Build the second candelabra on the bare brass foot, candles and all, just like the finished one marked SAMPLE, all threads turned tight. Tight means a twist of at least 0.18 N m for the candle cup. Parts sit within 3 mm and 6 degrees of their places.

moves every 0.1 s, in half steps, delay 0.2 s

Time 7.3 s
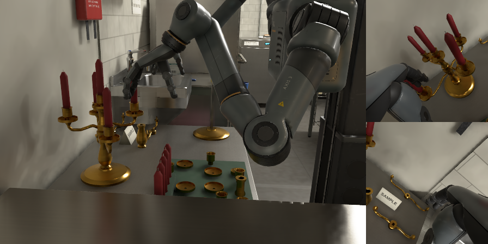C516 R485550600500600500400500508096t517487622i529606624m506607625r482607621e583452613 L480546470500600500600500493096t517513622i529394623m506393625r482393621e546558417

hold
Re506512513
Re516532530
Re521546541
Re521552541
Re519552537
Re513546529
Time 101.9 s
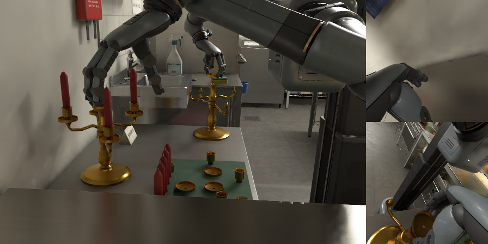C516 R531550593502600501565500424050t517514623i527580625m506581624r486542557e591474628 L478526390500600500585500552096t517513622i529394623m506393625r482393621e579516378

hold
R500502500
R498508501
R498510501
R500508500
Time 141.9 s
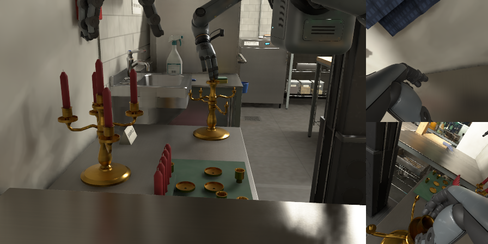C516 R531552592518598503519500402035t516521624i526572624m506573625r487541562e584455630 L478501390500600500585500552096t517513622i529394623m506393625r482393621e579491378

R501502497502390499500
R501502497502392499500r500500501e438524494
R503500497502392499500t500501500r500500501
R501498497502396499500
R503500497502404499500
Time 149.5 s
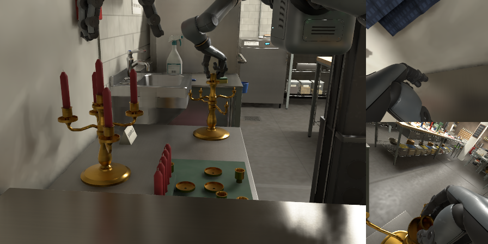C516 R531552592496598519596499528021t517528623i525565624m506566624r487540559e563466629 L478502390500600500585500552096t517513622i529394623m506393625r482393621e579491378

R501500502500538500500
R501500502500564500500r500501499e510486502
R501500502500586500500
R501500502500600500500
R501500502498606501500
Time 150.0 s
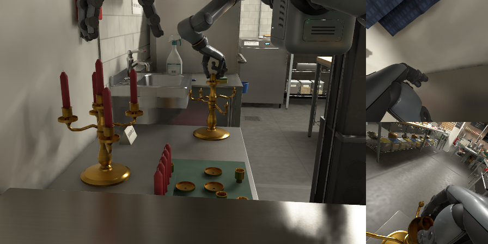C516 R531552592501598520600499502021t516528623i525565624m506566624r487542558e564464629 L478502390500600500585500552096t517513622i529394623m506393625r482393621e579491378

R501500502498608501500
R501500502500610500500
R501500502500608500500
R501500502501608502500
R503500501501610502500t504513496m500494498r500501499
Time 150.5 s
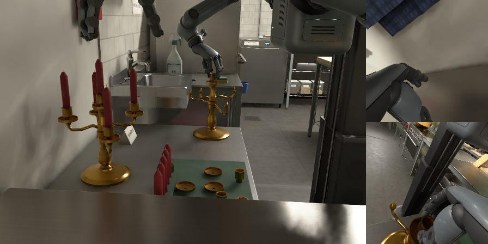C516 R531552593516598511558499419020t515528623i525565624m506566624r487542557e576460631 L478501390500600500585500552096t517513622i529394623m506393625r482393621e579491378

R503500501499610503500
R501500502498606501500e582462478
R503500501498600501500
R503498501499588503500
R503500501501570502500
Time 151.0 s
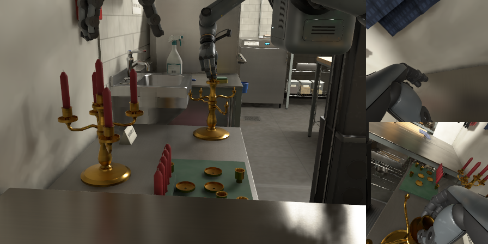C516 R531552593518598492463500407020t517529623i525565624m506566624r486543556e596450628 L478501390500600500585500552096t517513622i529394623m506393625r482393621e579491378

R500500500500546500500
R500498500500520500500
hold
hold
hold
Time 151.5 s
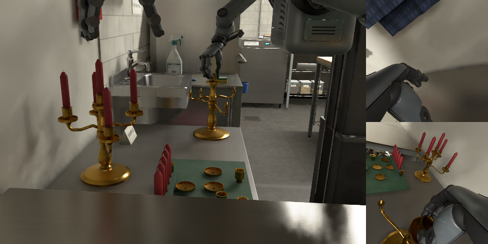C516 R531552593511598484420499440020t517529623i525565624m506566624r486543556e607443622 L478501390500600500585500552096t517513622i529394623m506393625r482393621e579491378

Rt501507499i500497499m500497499
R500500500500496500500t499500500i500499500m500499500
R500500500500474500500t500499500i500501500m500501500
R500500500500448500500t500499500i500502500m500502500
R500500500500424500500t500498500i500502500m500503500
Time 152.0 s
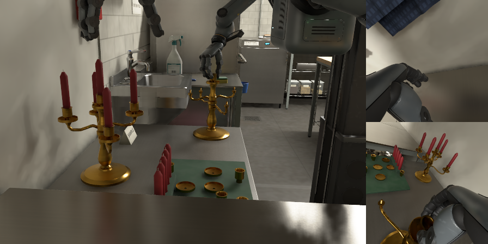C516 R531552593511598485425499434023t517527623i525566624m506567624r486543556e606444623 L478501390500600500585500552096t517513622i529394623m506393625r482393621e579491378

R497500499502408499500t500498500i500503500m500503500
R497500497501398497500t500497500i500503500
R497500497501394497500t500497500i500503500m500502500r500498504
R499500498500394500500r500497506
R499500498500392500500t500498500r500497507
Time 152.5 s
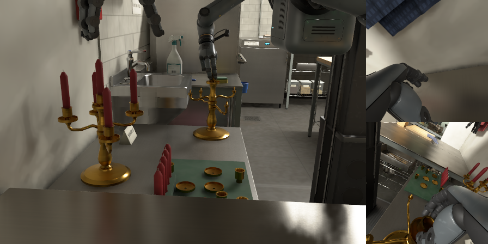C516 R531552593519598497490499400029t517524623i526570624m506571624r486543556e593452629 L478501390500600500585500552096t517513622i529394623m506393625r482393621e579491378

R499500498502392499500i500501500m500501500r500499506
R501500497502394499500r500500504e430526497
R501500497502394499500
R501500497502392499500r500500501
R501500497502396499500r500500501
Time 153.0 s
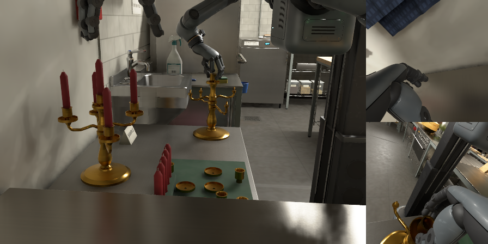C516 R531552593511598515585499447033t517522623i526572624m506572624r487540566e570461630 L478501390500600500585500552096t517513622i529394623m506393625r482393621e579491378

R501500497502404499500
R504500498501422502500
R504500498501442502500
R502500499500468500500
hold
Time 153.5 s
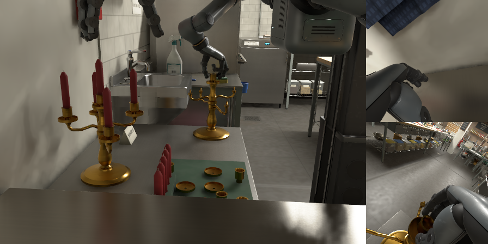C516 R531552592496598519597499524034t517522623i526572624m506572624r487540567e564466629 L478501390500600500585500552096t517513622i529394623m506393625r482393621e579491378

hold
Rt500501500i500498500m500498500
Rt500507500i499493500m500492500
R503500501t500510500i499489500m500489500
Rt500510500i499491500m500493500
